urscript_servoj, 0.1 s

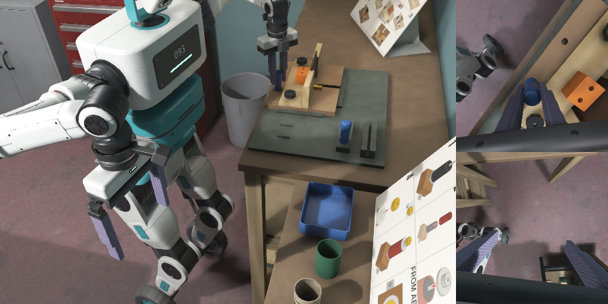R joints -4 105 26 105 -69 106 -158, 345 -449 1101, 0 0 -100, 0 -100 0, 128. L joints 107 103 -104 140 89 -94 5, 255 381 927, 2 1 -100, 54 84 1, 28. Torso joints 357. Base. Camera 775 -795 1707, -41 64 -65, 87 48 -7
servoj([-0.0699, 1.8319, 0.4536, 1.8337, -1.2058, 1.8546, -2.7567]) # right
rq_move(0) # right
servoj([1.8657, 1.7989, -1.8191, 2.4472, 1.5455, -1.6358, 0.0844]) # left
rq_move(199) # left
set_torso([0.357])
set_base([0.000, 0.000, 0.0000])

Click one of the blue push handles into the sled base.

servoj([-0.0776, 1.8432, 0.4563, 1.8314, -1.1986, 1.8484, -2.7552]) # right
servoj([1.8451, 1.8010, -1.8445, 2.4394, 1.5190, -1.6051, 0.0751]) # left
rq_move(255) # left
set_torso([0.356])
set_base([0.000, 0.000, -0.0003])
